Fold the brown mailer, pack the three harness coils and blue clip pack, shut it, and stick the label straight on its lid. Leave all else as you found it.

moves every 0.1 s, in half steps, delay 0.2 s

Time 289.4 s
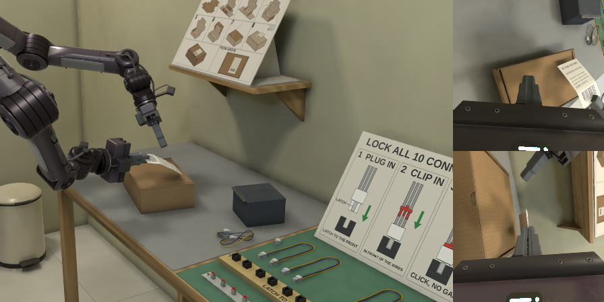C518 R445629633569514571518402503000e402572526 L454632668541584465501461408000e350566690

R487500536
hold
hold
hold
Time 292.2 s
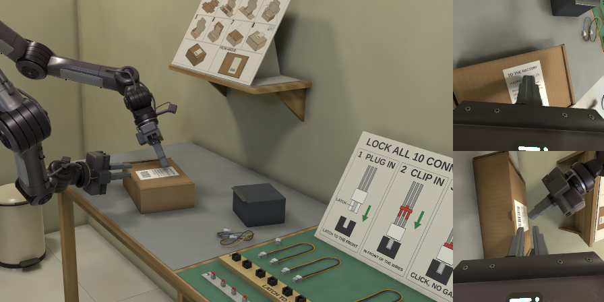C518 R433636626572514568514401505014e396578526 L453642647542584465501461408000e350573682

R501470451 L494518498
L498506499
L496494499
L491482497
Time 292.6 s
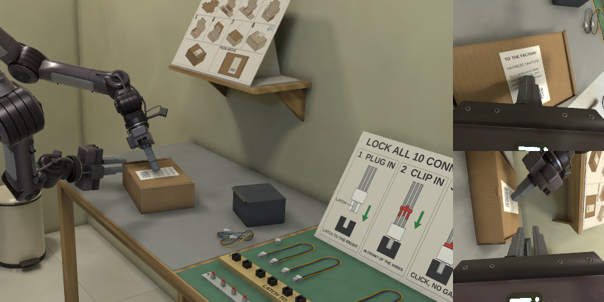C518 R432629615572513568514401505014e398571515 L450644646542584465501461408000e348575682

L464480487e474506518
L442490477e456516522
L453510483
R496498499 L477524492
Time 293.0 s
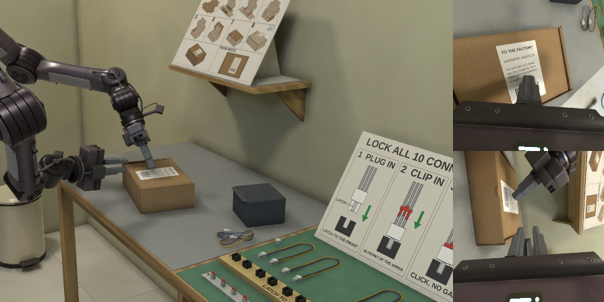C518 R433629615572513568513401505014e398572515 L444642643542584465501461408000e341577686

L494518498
hold
hold
hold
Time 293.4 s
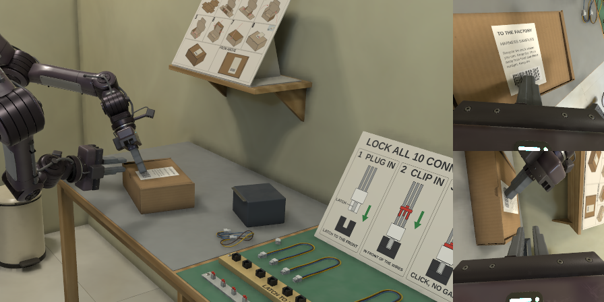C518 R432629615572513568513401505014e398572515 L441645642542584465501461408000e339578686

R506486483500500500511 L493468508500500500515
R512472466500500500523 L484434522500500500530
R513466460 L471432545
R510468461501500498534 L455452565500500500540
R512468462 L447464576500500500536
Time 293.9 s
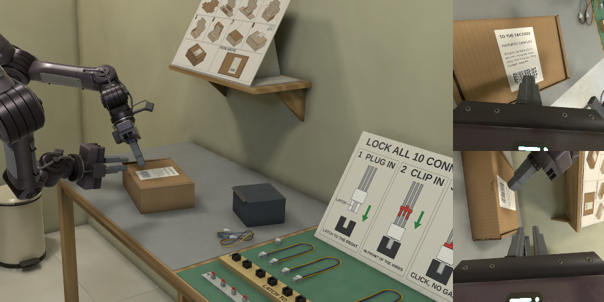C518 R435626610572513568514401505014e398567509 L439636646542584465501461408001e336576691

R513468464500500500533e505462468 L448468577498500499537
R514468462e505458468 L450472578
R513470464 L454474573
R506482477 L470484542
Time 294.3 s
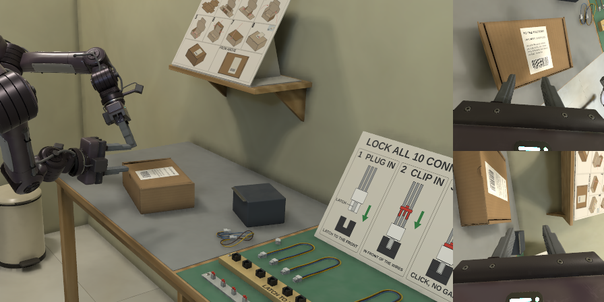C518 R438619602572513568513401505060e399558501 L428628662542583465501460408059e324573701

L489494513
R501498498
hold
hold
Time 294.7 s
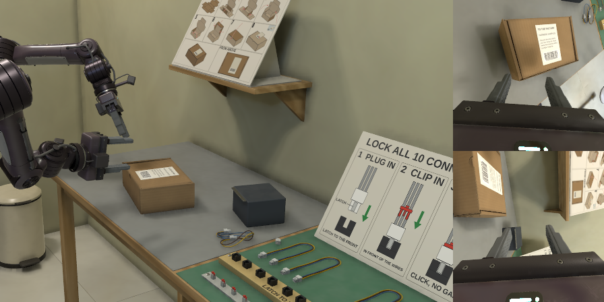C518 R439616598572513568513401505060e398555498 L423625670542583464501460408060e320571704

hold
R496498501
hold
hold
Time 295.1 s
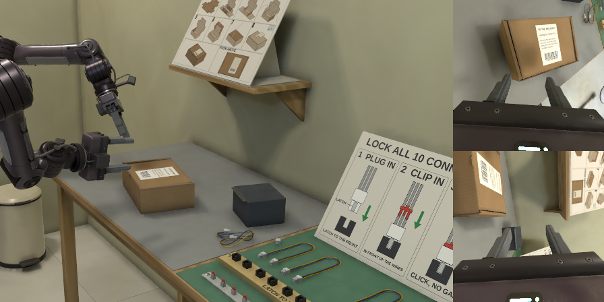C518 R439616598572513568513401505060e398555498 L423625670542583464501460408060e320571704

hold
hold
hold
hold
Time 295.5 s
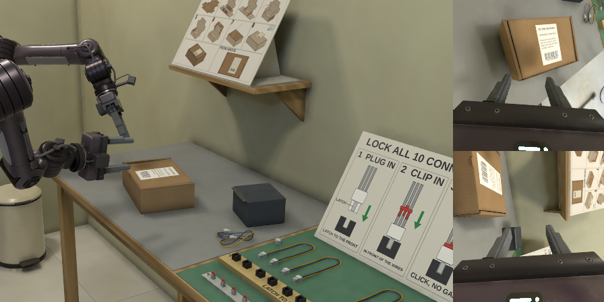C518 R439616598572513568513401505060e398556498 L423625670542583464501460408060e320571704

hold
hold
L498498499
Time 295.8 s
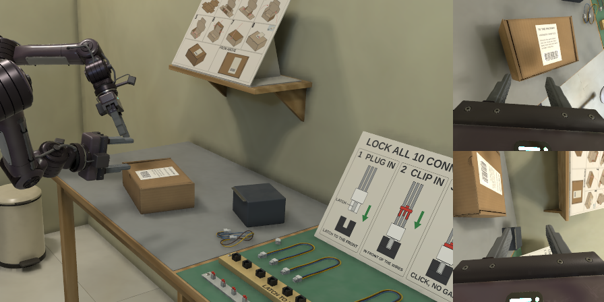C518 R439616598572513568513401505060e398556498 L423625670542583464501460408060e320571704

done
